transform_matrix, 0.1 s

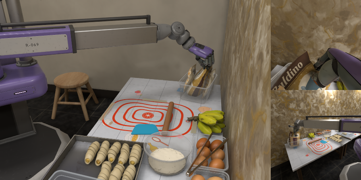R 305 915 159, 2 29 -96, 84 52 17, 0, tips 13 35 121, 23 47 119, 6 50 122, -9 29 71, -17 31 62. Camera 1119 85 589, -79 43 -44, 49 87 -3
matrix: -0.550 0.835 0.019 0.305 0.802 0.522 0.291 0.915 0.233 0.175 -0.957 0.159; gripper: 0.000; thumb: 0.013 0.035 0.121; index: 0.023 0.047 0.119; middle: 0.006 0.050 0.122; ring: -0.009 0.029 0.071; little: -0.017 0.031 0.062

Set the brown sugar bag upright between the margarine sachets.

matrix: -0.551 0.834 0.017 0.304 0.801 0.523 0.293 0.915 0.236 0.175 -0.956 0.161; thumb: 0.020 0.072 0.101; index: 0.017 0.032 0.110; middle: 0.003 0.031 0.112; ring: -0.009 0.029 0.068; little: -0.017 0.030 0.059
